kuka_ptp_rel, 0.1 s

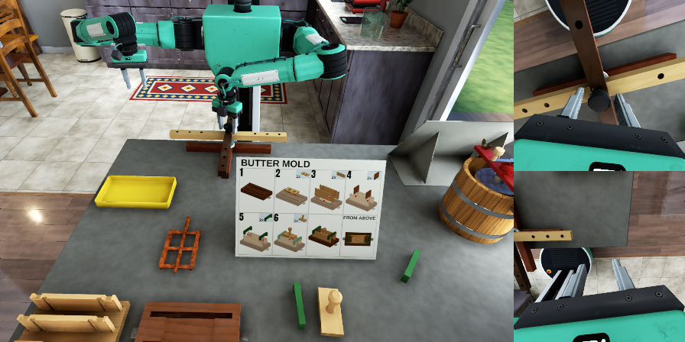R joints 106 80 -84 127 -75 105 41, 405 -385 284, 0 0 -100, 15 -99 0, 46. L joints 97 12 -103 112 92 -76 -107, 427 -49 116, 0 0 -100, 45 89 0, 54. Torso joints 586. Base. Camera 1465 60 787, -76 1 -65, -1 100 2

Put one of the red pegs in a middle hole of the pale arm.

L: PTP_REL {A1 0.72, A2 0.58, A3 0.92, A4 0.09, A5 1.19, A6 -0.84, A7 -0.46}
